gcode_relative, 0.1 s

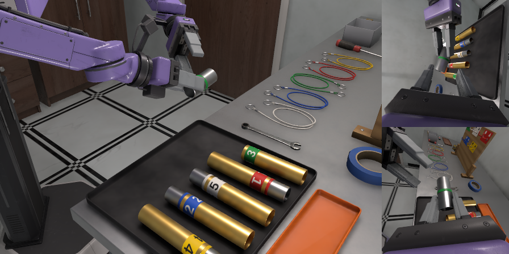R 469 -397 196, 84 28 -47, 49 -74 45, 35. L 489 -308 208, 8 -95 -30, -29 26 -92, 56. Camera 322 -1074 553, 17 81 -56, 98 -21 0

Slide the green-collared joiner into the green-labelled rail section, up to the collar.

T1 G91 G1 X-0.9 Y1.1 Z-0.2 A-1.6 B-0.3 C3.9 S24.8
